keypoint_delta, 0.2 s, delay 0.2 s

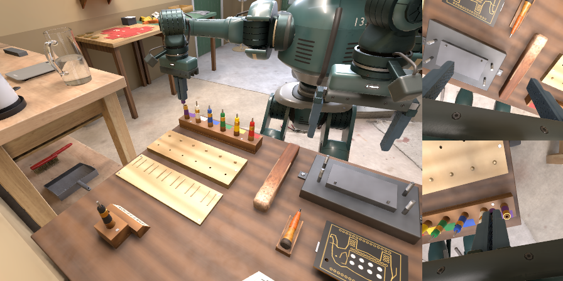R -106 320 650, 0 100 -1, -82 0 57, 3. L 236 255 327, 0 100 0, -93 0 37, 110. Base. Camera 455, -3 61 79, 100 5 0

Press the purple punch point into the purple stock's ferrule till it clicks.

R499503536496500504504500499 L500500500
